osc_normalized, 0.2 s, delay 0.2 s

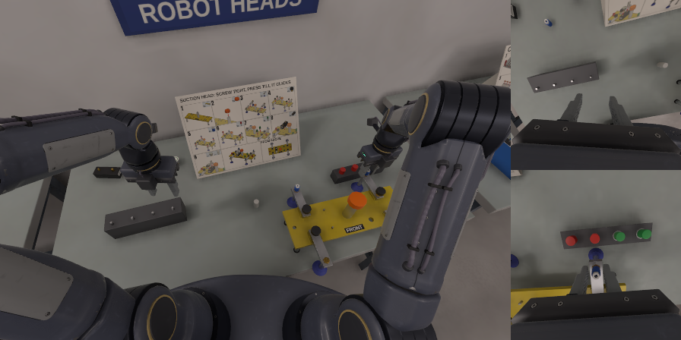R 514 -361 960, 0 0 -100, 29 -96 0, 27. L 358 250 1067, 0 0 -100, 0 -100 0, 50. Base. Head 1 54. Camera 46 2 1595, 59 2 -81, 3 -100 0

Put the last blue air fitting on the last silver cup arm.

[-0.082, 0.058, 0.200, 0.002, 0.003, -0.043, 0.36, 0.132, 0.134, -0.114, 0.001, -0.035, 0.015, 0.17, 0.000, 0.000, 0.000, 0.000, 0.000]
